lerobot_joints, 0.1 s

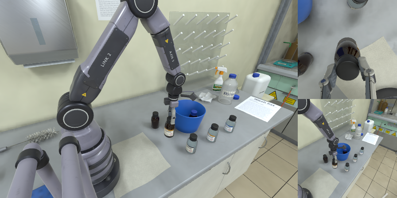R joints 3 33 122 0 25 15, 365 -20 184, -1 0 -100, -30 -95 0, 33. Camera 24 -421 591, 42 75 -51, 87 -49 0
{"j1.pos": 3.0, "j2.pos": 33.0, "j3.pos": 122.2, "j4.pos": -0.1, "j5.pos": 25.2, "j6.pos": 14.8, "grip.pos": 36}

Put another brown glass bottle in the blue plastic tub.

{"j1.pos": 1.1, "j2.pos": 29.6, "j3.pos": 114.6, "j4.pos": -0.2, "j5.pos": 36.2, "j6.pos": 8.7, "grip.pos": 0}
